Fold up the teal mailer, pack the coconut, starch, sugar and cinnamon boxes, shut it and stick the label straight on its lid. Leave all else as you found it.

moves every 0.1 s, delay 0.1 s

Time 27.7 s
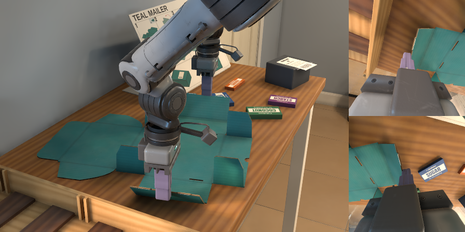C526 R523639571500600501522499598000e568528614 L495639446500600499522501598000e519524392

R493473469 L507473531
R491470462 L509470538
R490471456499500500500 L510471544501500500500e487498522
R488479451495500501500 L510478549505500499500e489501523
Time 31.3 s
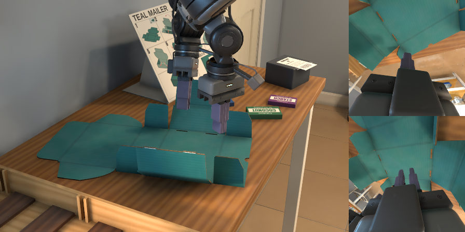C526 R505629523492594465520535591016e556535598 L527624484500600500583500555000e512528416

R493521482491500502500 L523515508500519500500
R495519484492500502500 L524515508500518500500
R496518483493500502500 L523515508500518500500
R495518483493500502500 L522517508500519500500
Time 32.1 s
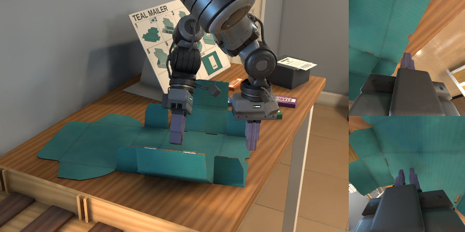C526 R500647508488583445517556581016e557545582 L547640491499600500600501498000e517536432

R501510499 L509525505500516500500
R500510500 L504524503501510500500
R500510500 L499520502
L492512501
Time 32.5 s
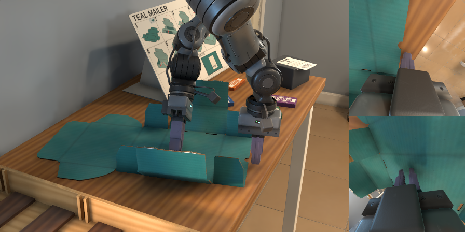C526 R500650507488582444517557580015e557546580 L550651493500600500598500478000e520539437

R500508500 L489503502
L488501502
R500508500
hold
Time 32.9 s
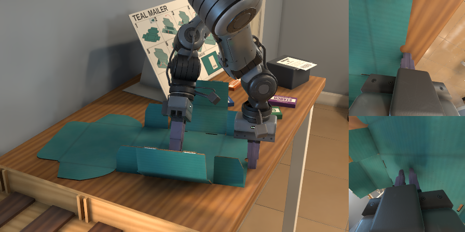C526 R500650508488582444517557580015e557546580 L548653494501600500598499478000e520539438

hold
L494499500
L494496500
L494493500
L495490500e494493501
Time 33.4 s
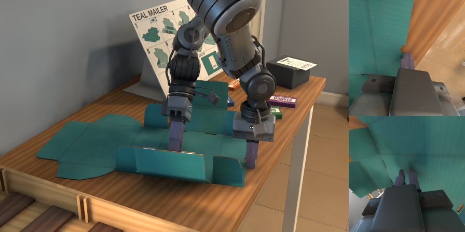C526 R500650508488582444517557580015e556546580 L547652494500600500598500478000e520539437

L493486501e492492500
L491482501
L488479502500499501500
L486479503
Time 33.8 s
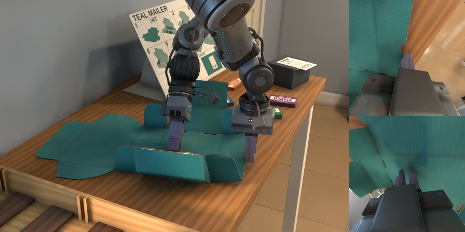C526 R499650508487582444517557580015e556546580 L546646494501600500598499478000e516536436

R503508499500500499500 L488486503
hold
L495498501
hold
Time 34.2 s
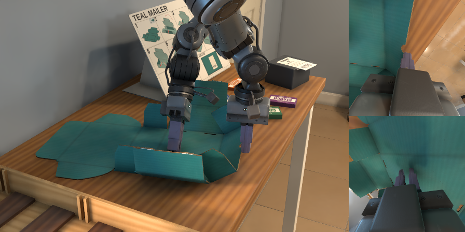C526 R499650508487582444517558580015e556546580 L543642495501600500598499478000e515534436

L496498501500500501540
L502497498500500501540
L505497496501500502540
L499500497502501505540
L489504501502500508540
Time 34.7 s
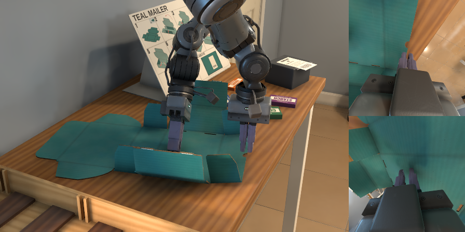C526 R499650508487582444517558580015e556546580 L544641494499600500597501478021e515534435

L487506503501500506528
L493508501
L497510500
L498512500e502502505
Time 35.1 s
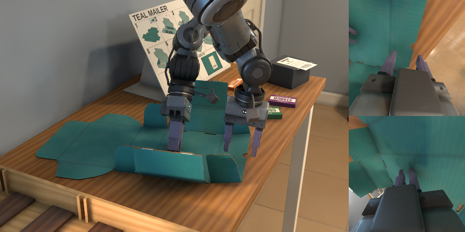C526 R499650508488582444517558580015e556546580 L539644495492600502597508477056e516535436

L498514500e503502506
L497514500
L493508500
L489499502
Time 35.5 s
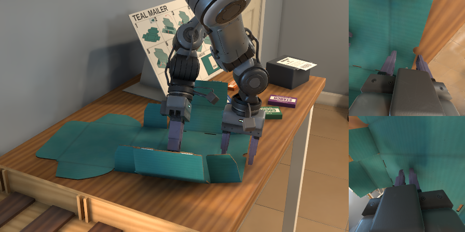C526 R499650508487582444517558580015e556546580 L538650495492600502597508477056e517536438

L489491502
L488485502
L484481503
L480481504
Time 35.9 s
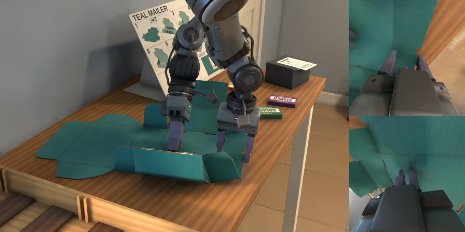C526 R499650508487582444517558580015e556545580 L535646496494600501597506477057e514533436

L478483505
L475485506e490487501
L473489506e491488503
L476492505
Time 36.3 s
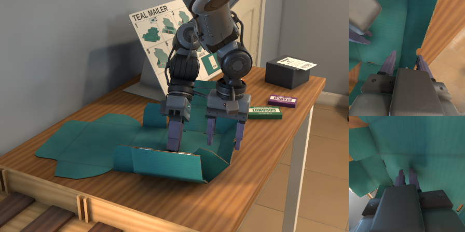C526 R499650508487582444517558580015e556546580 L527638498494600501597507477057e511528437

L485495503
hold
hold
hold
